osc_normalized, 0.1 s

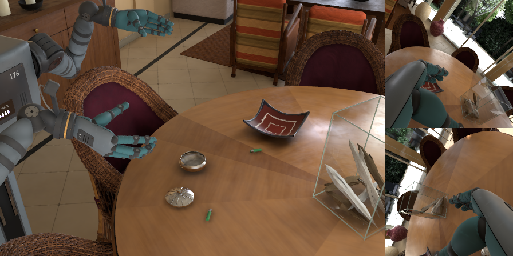R 461 37 369, 43 90 -8, 83 -42 -37, 96, tips 15 -12 123, 21 106 124, 4 106 125, -13 107 122, -28 104 102. L 300 425 446, 93 -27 -27, -27 -96 2, 96, tips 15 12 123, 21 -106 124, 4 -104 125, -13 -107 122, -28 -104 102. Camera 882 -593 846, -34 76 -55, 91 42 1

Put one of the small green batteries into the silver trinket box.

[0.000, 0.000, 0.000, 0.000, 0.000, 0.000, -1.00, 0.000, 0.000, 0.000, 0.000, 0.000, 0.000, 0.000, 0.000, 0.000, 0.000, 0.000, 0.000, 0.000, 0.000, 0.000, 0.000, 0.000, 0.000, 0.000, 0.000, 0.000, -0.60, 0.000, 0.000, 0.000, -0.012, 0.000, 0.000, 0.006, 0.120, -0.129, 0.006, 0.154, -0.111, 0.019, 0.169, -0.032]
